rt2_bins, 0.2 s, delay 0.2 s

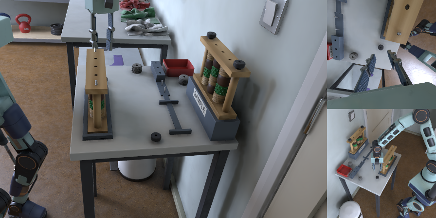R 380 247 152, 0 0 -100, -62 -78 1, 43. Camera 726 -631 541, -9 82 -57, 98 19 11

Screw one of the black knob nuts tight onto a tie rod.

0 127 128 106 128 128 128 175
